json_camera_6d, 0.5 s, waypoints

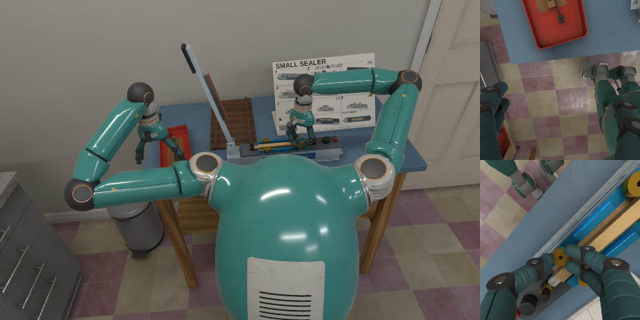R 223 -63 1158, 7 75 65, -76 -38 52, 13, tips 0 -16 145, 12 14 146, -12 14 146. L -257 -4 1024, 8 75 66, 99 2 -13, 126, tips 0 75 145, 12 -74 147, -12 -74 147. Base. Camera 826, -8 -75 -66
{"right": {"position": [0.223, -0.063, 1.158], "rotation": [-0.645, 0.532, -0.549, -0.761, -0.384, 0.522], "gripper": 0.013, "thumb": [0.000, -0.016, 0.145], "index": [0.012, 0.014, 0.146], "middle": [-0.012, 0.014, 0.146]}, "left": {"position": [-0.257, -0.004, 1.024], "rotation": [0.112, -0.664, 0.740, 0.991, 0.017, -0.134], "gripper": 0.126, "thumb": [0.000, 0.075, 0.145], "index": [0.012, -0.074, 0.147], "middle": [-0.012, -0.074, 0.147]}, "base": [0.000, 0.000, 0.000]}

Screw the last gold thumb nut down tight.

{"right": {"position": [0.222, -0.061, 1.159], "rotation": [-0.942, -0.167, 0.291, 0.328, -0.636, 0.698], "gripper": 0.000, "thumb": [0.000, -0.012, 0.143], "index": [0.012, 0.012, 0.146], "middle": [-0.012, 0.012, 0.145]}, "left": {"position": [-0.257, -0.005, 1.024], "rotation": [0.112, -0.664, 0.740, 0.991, 0.017, -0.135], "gripper": 0.126, "thumb": [0.000, 0.075, 0.145], "index": [0.012, -0.074, 0.147], "middle": [-0.012, -0.074, 0.147]}, "base": [0.000, 0.000, 0.000]}
